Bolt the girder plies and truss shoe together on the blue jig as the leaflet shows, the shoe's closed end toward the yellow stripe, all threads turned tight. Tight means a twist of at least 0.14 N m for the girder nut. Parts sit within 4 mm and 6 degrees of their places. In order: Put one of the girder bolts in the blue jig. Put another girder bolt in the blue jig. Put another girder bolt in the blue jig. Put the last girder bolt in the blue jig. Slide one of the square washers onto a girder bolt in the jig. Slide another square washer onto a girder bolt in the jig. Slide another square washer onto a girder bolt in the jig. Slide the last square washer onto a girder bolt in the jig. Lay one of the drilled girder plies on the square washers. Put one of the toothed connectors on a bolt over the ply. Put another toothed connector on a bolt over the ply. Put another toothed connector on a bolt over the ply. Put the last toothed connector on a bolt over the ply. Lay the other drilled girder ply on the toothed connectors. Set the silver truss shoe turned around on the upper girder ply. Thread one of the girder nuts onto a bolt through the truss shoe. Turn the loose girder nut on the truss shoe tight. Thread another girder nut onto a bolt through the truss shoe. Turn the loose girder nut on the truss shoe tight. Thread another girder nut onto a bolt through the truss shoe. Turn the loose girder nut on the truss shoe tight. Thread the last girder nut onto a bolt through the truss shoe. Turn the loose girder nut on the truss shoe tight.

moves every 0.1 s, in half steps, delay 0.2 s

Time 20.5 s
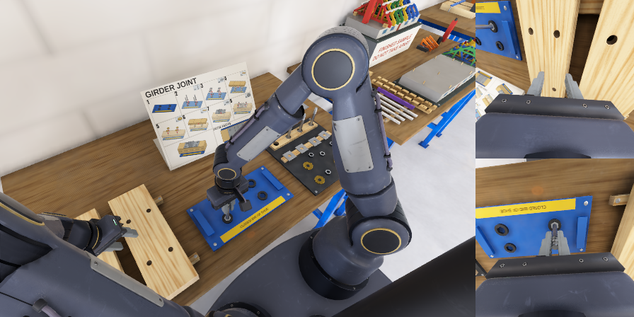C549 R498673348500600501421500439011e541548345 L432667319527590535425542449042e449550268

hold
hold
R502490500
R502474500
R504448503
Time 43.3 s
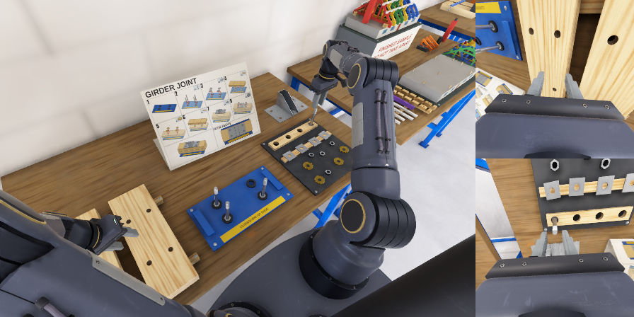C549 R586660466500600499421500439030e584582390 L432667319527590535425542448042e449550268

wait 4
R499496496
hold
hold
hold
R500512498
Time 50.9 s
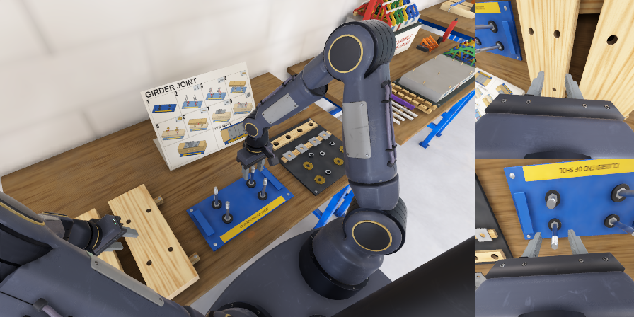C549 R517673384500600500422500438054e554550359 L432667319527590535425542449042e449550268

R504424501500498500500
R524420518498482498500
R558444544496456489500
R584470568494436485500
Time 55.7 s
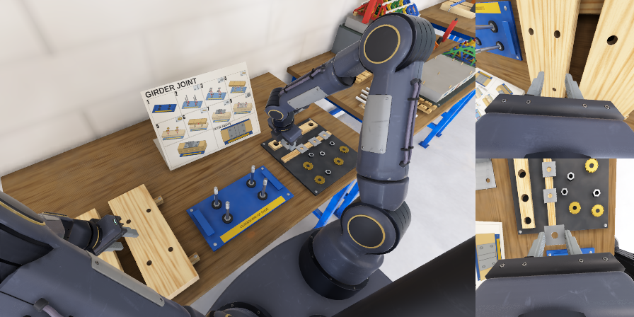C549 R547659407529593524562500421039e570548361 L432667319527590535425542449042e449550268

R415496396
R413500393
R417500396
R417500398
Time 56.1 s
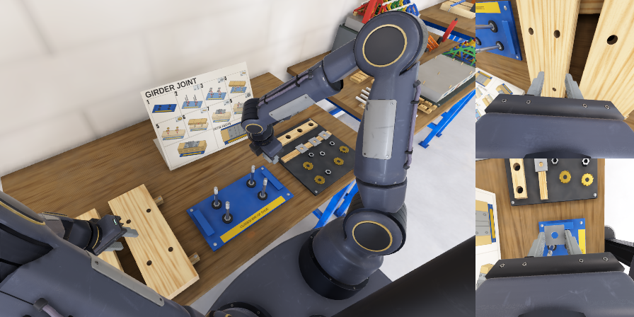C549 R529656386530592524562500421039e564544354 L432667319527590535425542448042e449550268

R415500396
R418500400
R423500407
R434504419
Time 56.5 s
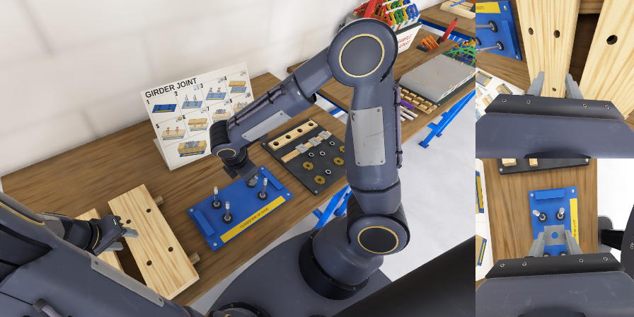C549 R511656364530592524562500421039e551545349 L432667319527590535425542449042e449550268

R453508440
R475512466
R488510484
R497506495
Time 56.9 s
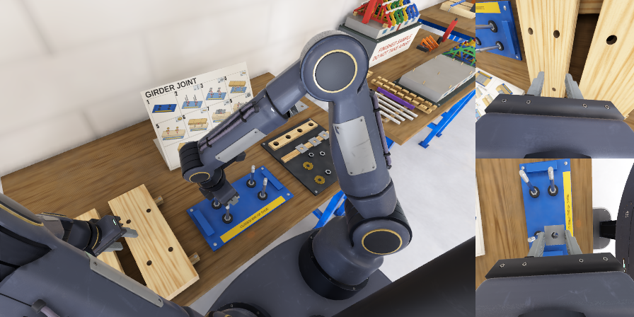C549 R499657349530592523562500421039e539548343 L432667319527590535425542449042e449550268

R500502498
hold
hold
R504510501
R506522501
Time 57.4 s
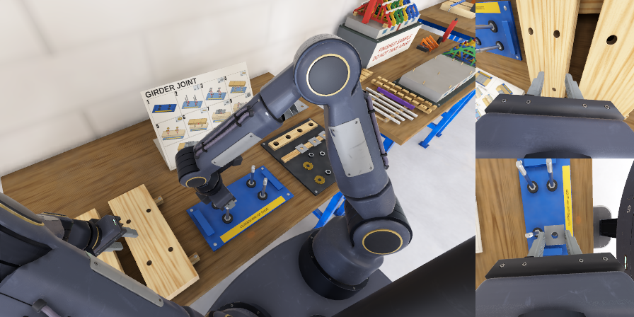C549 R497658348530593523562500421039e536550343 L432667319527590535425542449042e449550268

R504526501
R502524500
R502530500
R504540501
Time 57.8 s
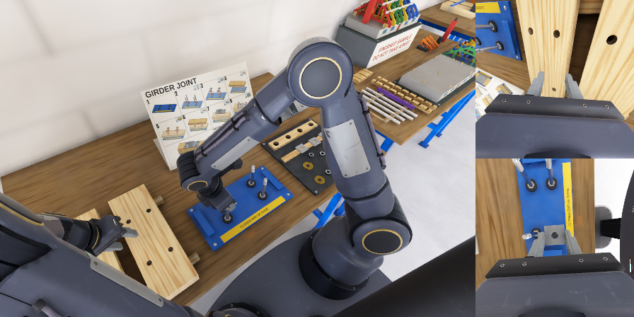C549 R498663348530593523561500421039e534551343 L432667319527590535425542449042e449550268

R504558501
R502574500
R502578498
R502566498
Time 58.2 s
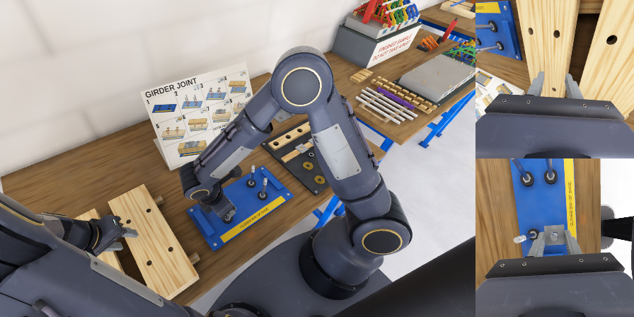C549 R498673348530592523561500421039e528555344 L432667319527590535425542449042e449550268

R502546498
R502526500
R502512500
hold
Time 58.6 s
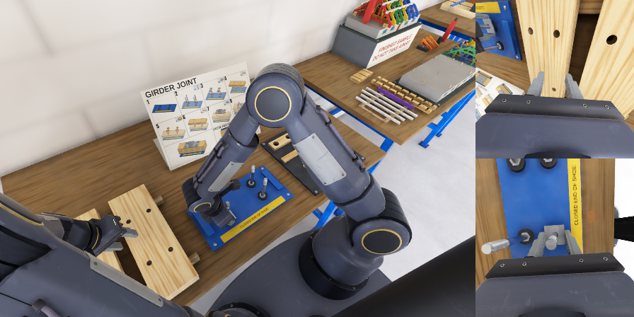C549 R498686348530593523562500421039e520564344 L432667319527590535425542449042e449550268

hold
hold
R502500498500500500514
hold
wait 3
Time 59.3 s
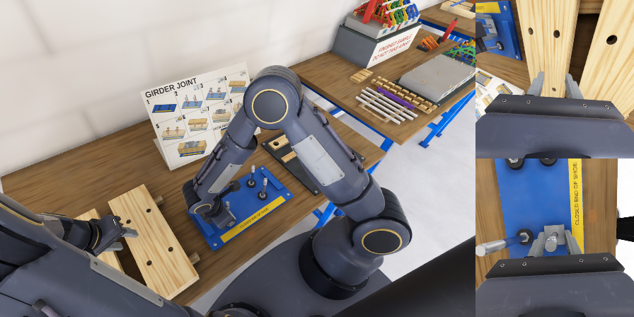C549 R498687348530593523562500421039e518565344 L432667319527590535425542449042e449550268

R504498501
R504490501
R502476500
R502450500
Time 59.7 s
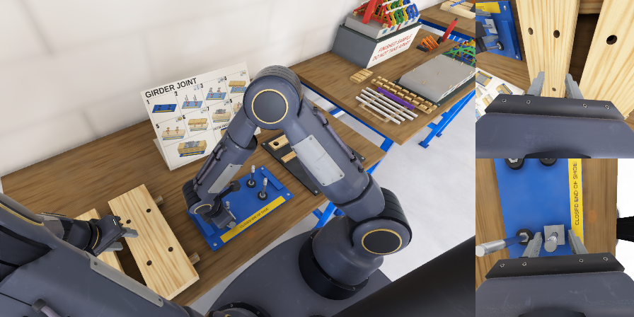C549 R498687348530593523562500421053e518565344 L432667319527590535425542449042e449550268

R502420500
R504392501
R506378501
R523392522
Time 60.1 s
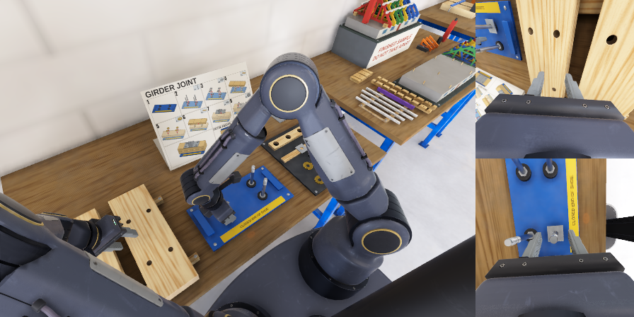C549 R498674348530593523562500421053e525558344 L432667319527590535425542449042e449550268

R554432557500500498500
R581470588
R592490599
R592496597502500498500
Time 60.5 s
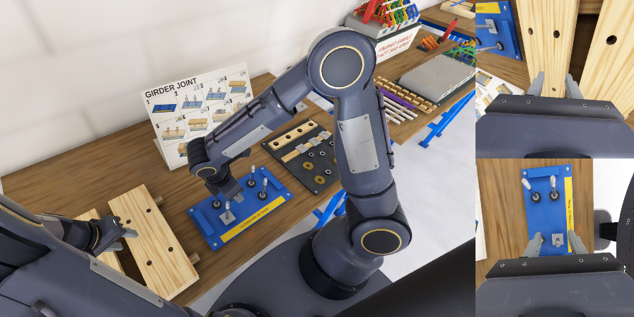C549 R505656356530592523562500421053e541548345 L432667319527590535425542449042e449550268

R590498595
R590498595503500496500
R592498597
R592498599502500498500
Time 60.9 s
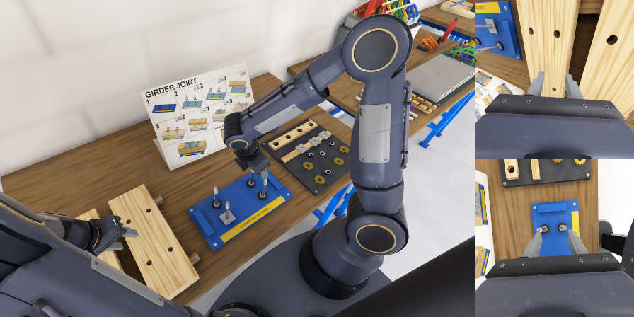C549 R523655377531592524562500421053e557544351 L432667319527590535425542449042e449550268

R592498597
R592500597502500498500
R590500597
R588506595504500499500
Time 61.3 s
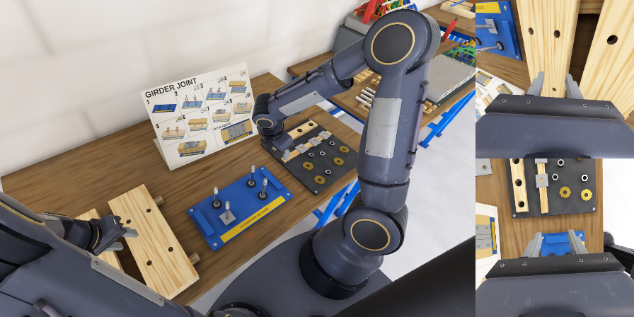C549 R542655398532592524562499421053e568544355 L432667319527590535425542449042e449550268

R588514595
R583534590502500498500
R574558581503500496500
R557574564
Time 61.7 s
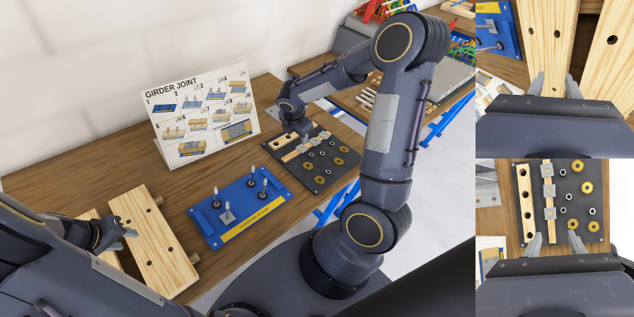C549 R561658418533591526561500421053e575546360 L432667319527590535425542449042e449550268

R537578538
R517568519
R505546505
R500526500502500500500
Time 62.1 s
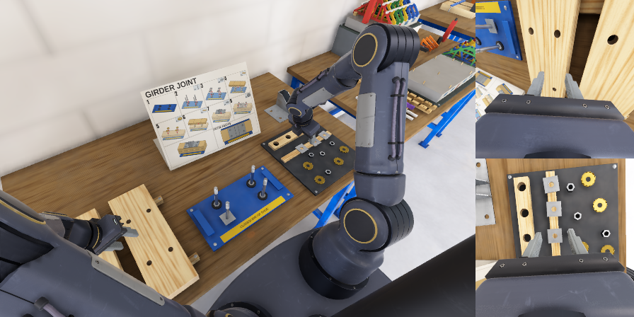C549 R572673429535590526561499421053e572555371 L432667319527590535425542448042e449550268

hold
R498502498
hold
hold
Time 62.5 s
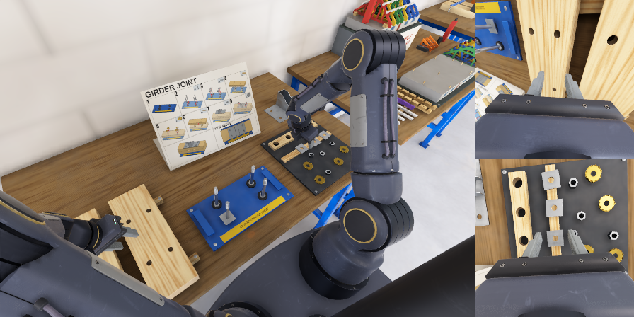C549 R572678430534590527561500421053e570559375 L432667319527590535425542449042e449550268

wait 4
R499506496
R499516496
R500528498
R500532498
R500526498
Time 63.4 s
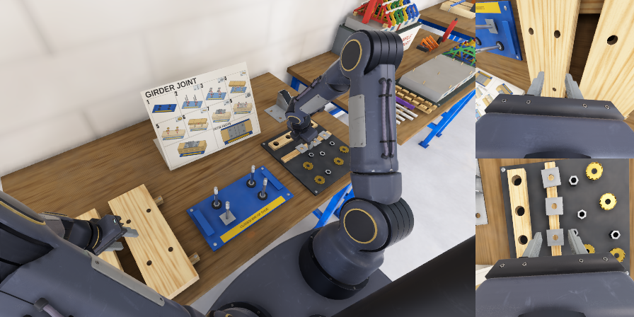C549 R571679430534590527561500421053e569560376 L432667319527590535425542449042e449550268

R500516498
R500508498
hold
hold
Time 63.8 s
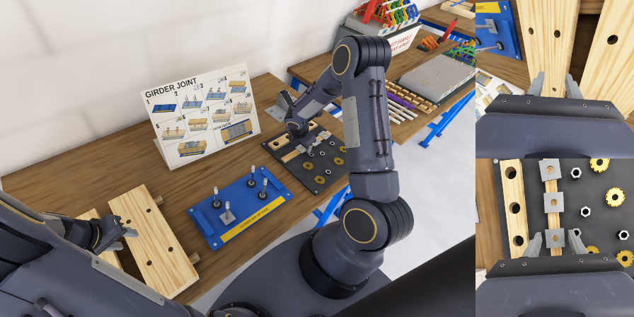C549 R571685430535590527561500421053e566564378 L432667319527590535425542448042e449550268

hold
R502498498500500500460
R502498498500500500460
R502500498500500500460
R500500498
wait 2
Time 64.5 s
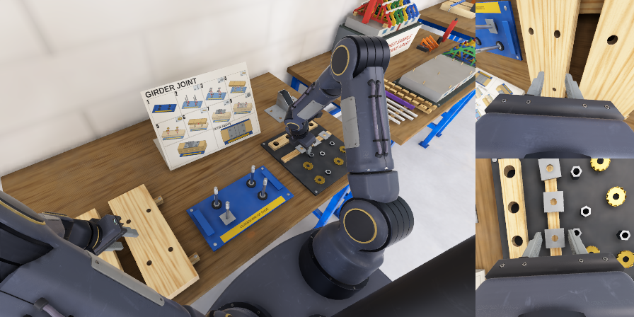C549 R571686430534590527561500421053e566564379 L432667319527590535425542449042e449550268

hold
R500498498502500500460
R500498498500500500490
R502498498500500500490
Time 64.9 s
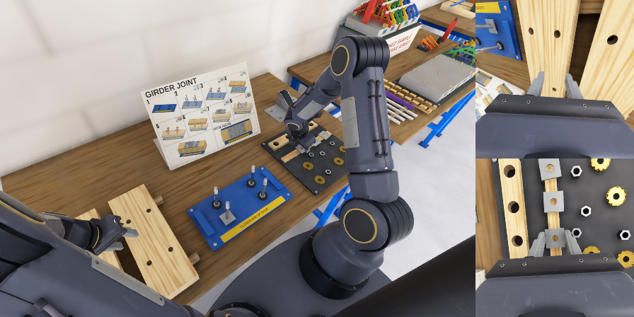C549 R571686430534590527561500421039e566564379 L432667319527590535425542448042e449550268

R502490500500500500490
R500476498
R495450493
R488420488
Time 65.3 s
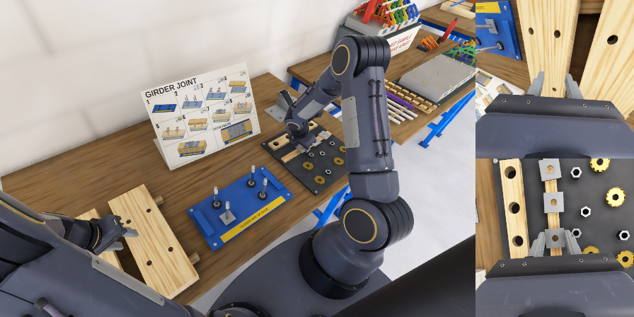C549 R571684430535590527561500421039e566564378 L432667319527590535425542448042e449550268

R470400475
R450398458
R430412440
R414434428
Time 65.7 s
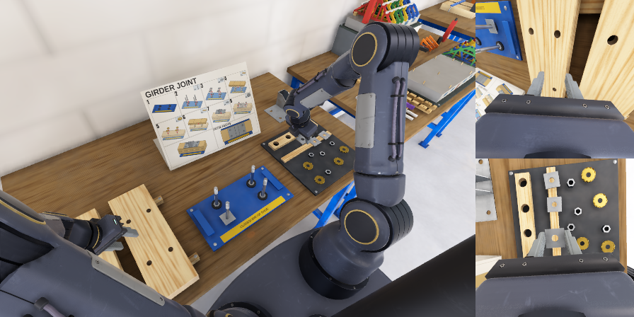C549 R567668426534590527562500421039e571554370 L432667319527590535425542449042e449550268

R403456420
R400476413
R400490413
R398498413
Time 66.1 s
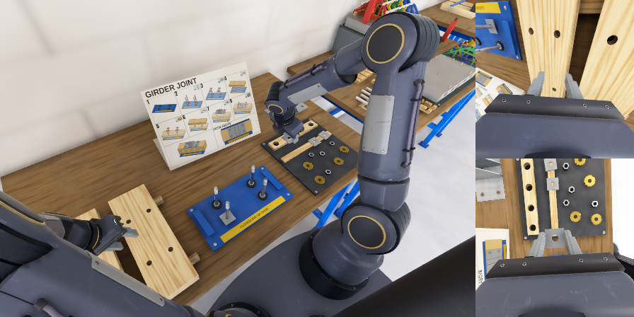C549 R548655411534590527562500421039e570547359 L432667319527590535425542448042e449550268

R396500415
R398500415
R396500413
R396500413
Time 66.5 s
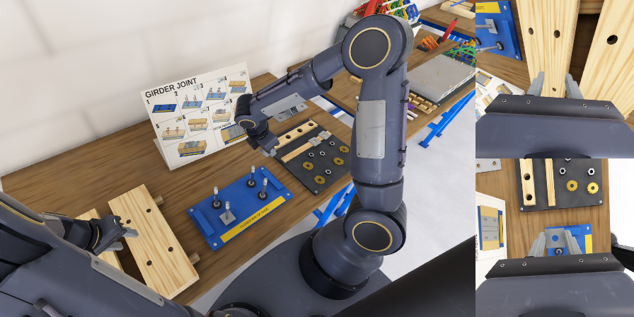C549 R527654393535590527562500421039e560546356 L432667319527590535425542448042e449550268

R400500415
R402500416
R409500423
R421502433
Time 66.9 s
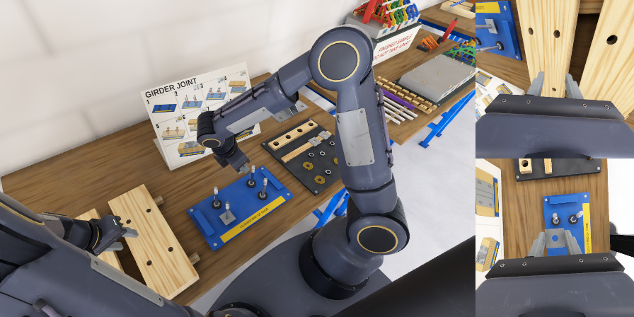C549 R505655375535590527561500421039e545549351 L432667319527590535425542448042e449550268

R443508451
R468512471
R486512486
R497506495
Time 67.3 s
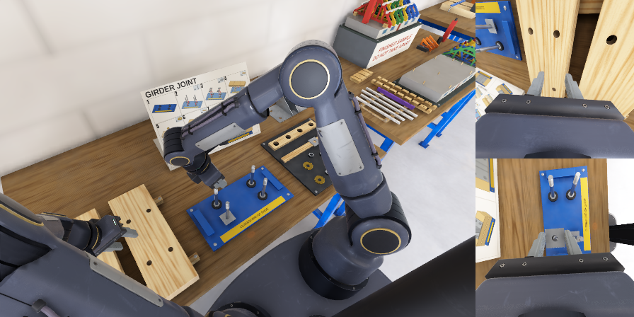C549 R490656362535590527561500421039e532554346 L432667319527590535425542449042e449550268

hold
hold
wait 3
R506498501
hold
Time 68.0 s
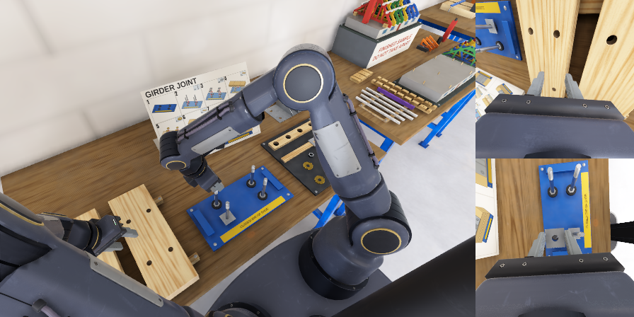C549 R489657362535590527562500421039e530555346 L432667319527590535425542449042e449550268

hold
hold
R502512500
R502522502
R504528503
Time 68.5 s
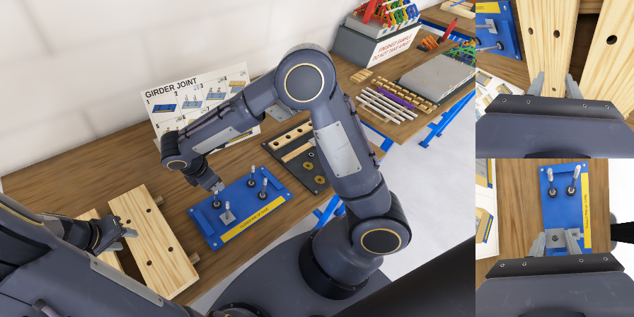C549 R489657362535590527561500421039e530555346 L432667319527590535425542449042e449550268

R504524501
R504530499
R502538498
R502558500
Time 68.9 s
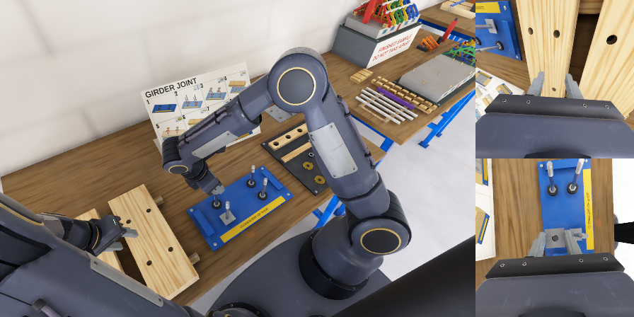C549 R489662362535590527562500421039e528557346 L432667319527590535425542449042e449550268

R502576500
R502578500
R502568500
R502546498
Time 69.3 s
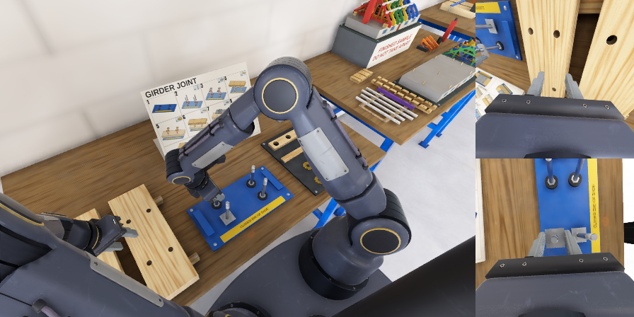C549 R489674362535590527561500421039e522563347 L432667319527590535425542449042e449550268

R502528498
R502512500
hold
hold
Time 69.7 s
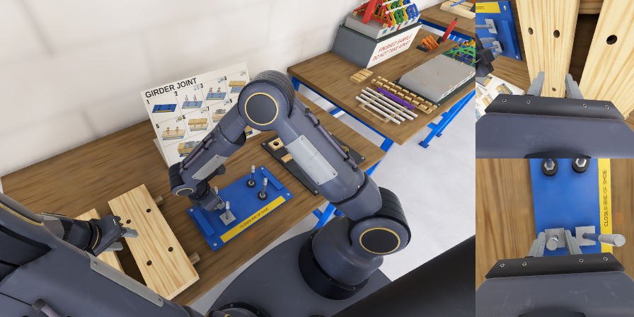C549 R489685362535590527562500421039e516570348 L432667319527590535425542449042e449550268

hold
R502500498500500500514
hold
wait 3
R504498501
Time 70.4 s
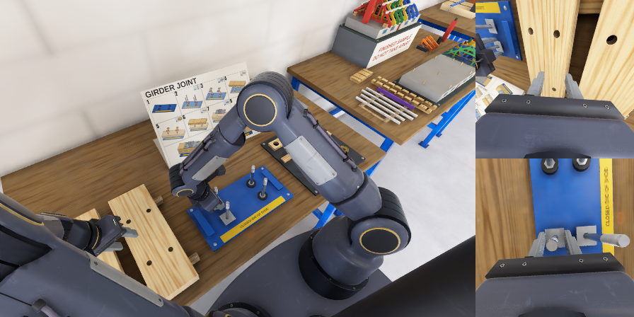C549 R489686362535590527562500421039e516570348 L432667319527590535425542449042e449550268

R504490501
R502476500
R502450498
R502420498
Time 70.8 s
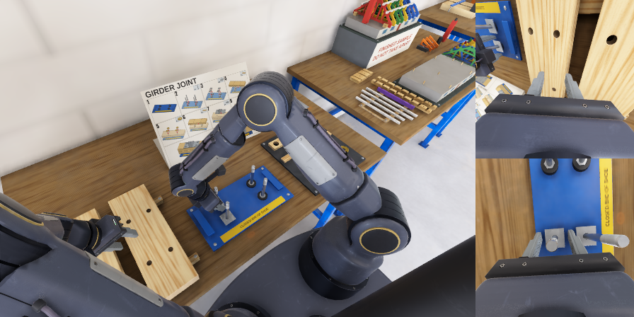C549 R489685362535590527562500421053e516570348 L432667319527590535425542449042e449550268

R504392501
R508376503
R531394523
R567440551
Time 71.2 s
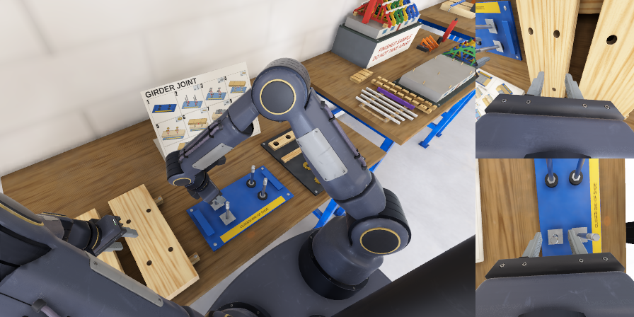C549 R489670362534590527562500421053e524561347 L432667319527590535425542449042e449550268

R595478576498502500500
R604494583498502502500
R607498582
R607498582
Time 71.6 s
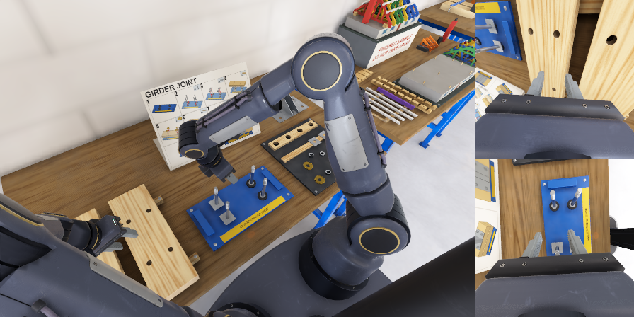C549 R501655371534590526561500421053e540551350 L432667319527590535425542449042e449550268

R605498581500500502500
R603498581500502502500
R605498581
R603500579500500502500
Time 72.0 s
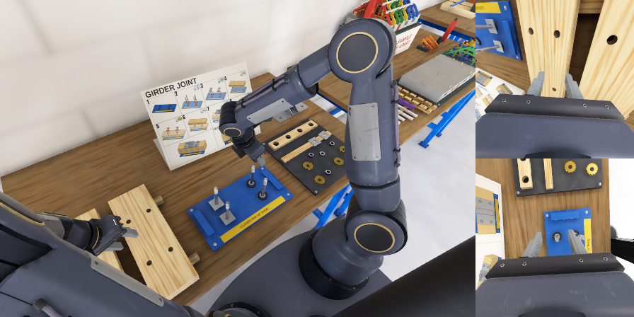C549 R522655389533591525561500421053e556547355 L432667319527590535425542449042e449550268

R603500581500500502500
R605498581
R605498581500502500500
R603500579
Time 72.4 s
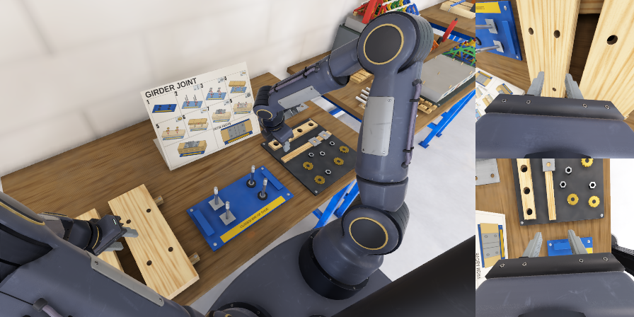C549 R544656406532592524560500420053e569546358 L432667319527590535425542449042e449550268

R601506581500500502500
R603518581500500502500
R596540574500502502500
R585564566500502502500
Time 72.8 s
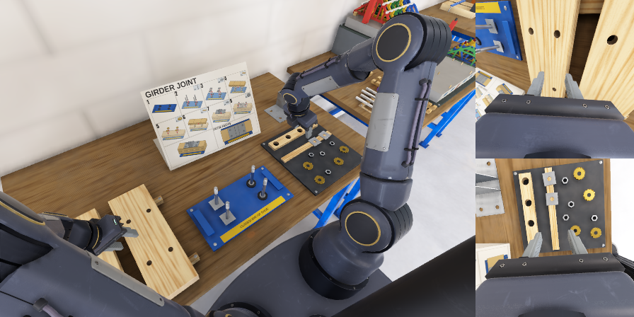C549 R565656424532592523560500420053e577548362 L432667319527590535425542449042e449550268

R561578548
R538580528
R517566511500500502500
R506546501
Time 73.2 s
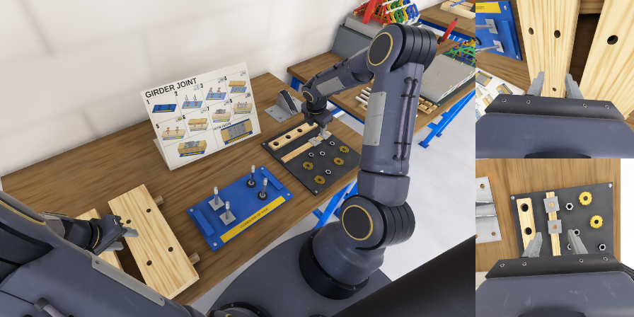C549 R583668438531593522559499419053e580557373 L432667319527590535425542448042e449550268

R500524500
R500510498
R500502498
hold
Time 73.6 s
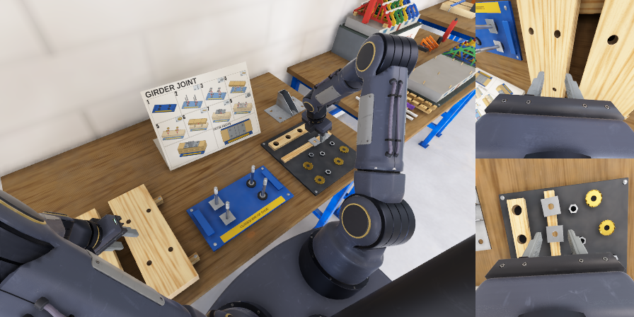C549 R585679439530593522559500419053e579563379 L432667319527590535425542449042e449550268

hold
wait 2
R497498495
hold
hold
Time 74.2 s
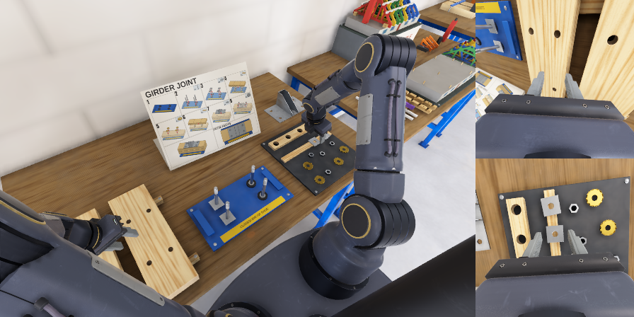C549 R585679439530593522559500419053e579564379 L432667319527590535425542448042e449550268

hold
R502506498
R502514498
R500524498
R500530500
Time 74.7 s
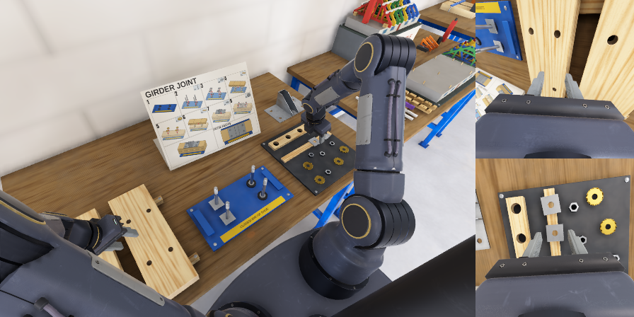C549 R585680439530593522559500419053e579564379 L432667319527590535425542449042e449550268

R500526498
R502516498
hold
R500502498
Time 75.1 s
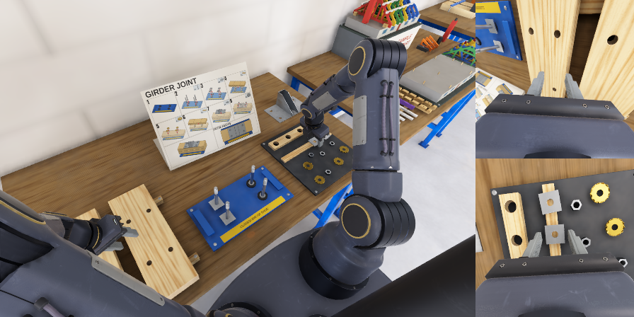C549 R585685439530593522559500419053e577567382 L432667319527590535425542448042e449550268

hold
hold
hold
R500498498502500500460
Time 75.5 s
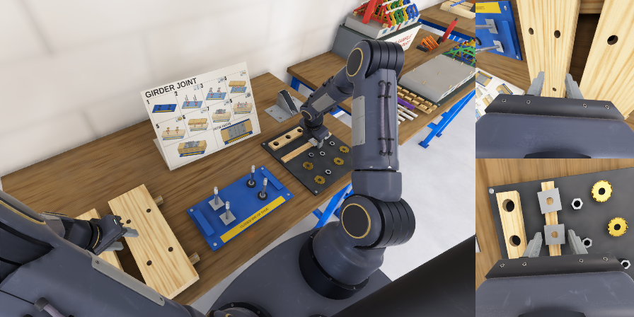C549 R585687439530593522559500419053e577568382 L432667319527590535425542448042e449550268

R500498498502500500460
R500498498500500500460
hold
R502498498500502500460
hold
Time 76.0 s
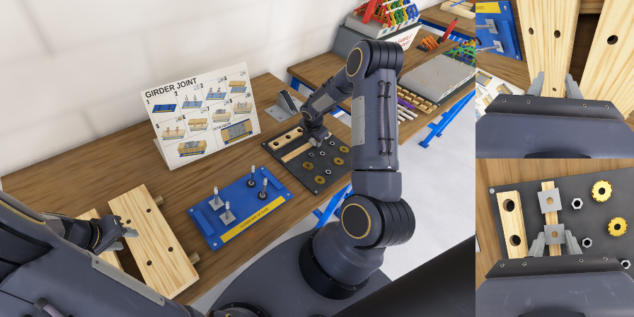C549 R585687439530593522559500419040e576568382 L432667319527590535425542448042e449550268

R500490498500500500500
R498476498
R497452493
R492424487
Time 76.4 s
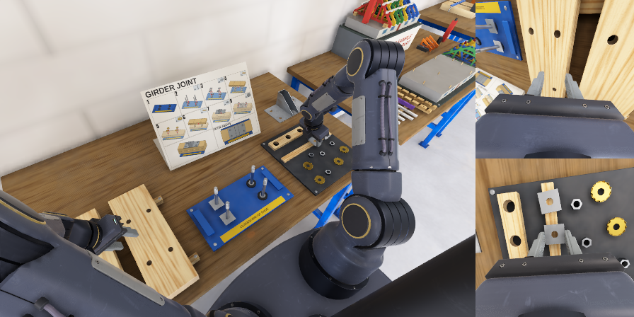C549 R585685439530593522559500419039e577567382 L432667319527590535425542448042e449550268

R478404472
R461398451500498500500
R446412433
R430430418
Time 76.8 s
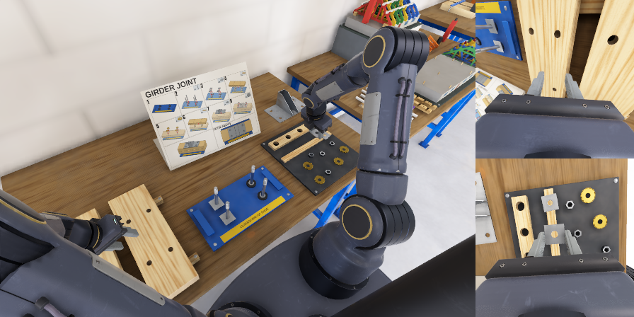C549 R581669435530593522559500419039e580558374 L432667319527590535425542448042e449550268

R422454407
R417474400498500500500
R417488398498498500500
R415496400
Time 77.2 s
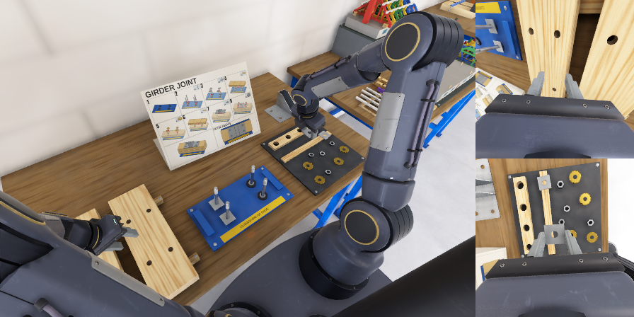C549 R567656418530593523560500420039e580547360 L432667319527590535425542448042e449550268

R417500400
R417500398
R415500398
R418500402
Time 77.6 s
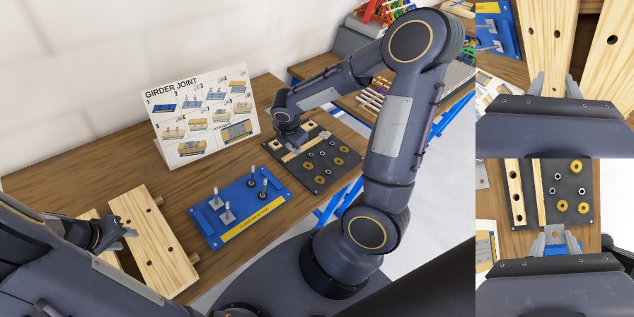C549 R549655397530593523560500420039e576543354 L432667319527590535425542448042e449550268

R423502407
R437504421498498500500
R454510442
R473512465
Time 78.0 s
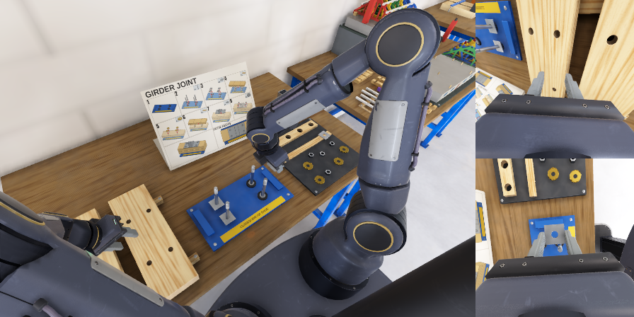C549 R532656378530593523561500420039e567543351 L432667319527590535425542449042e449550268

R488510484500500502500
R497506495
hold
R502500500
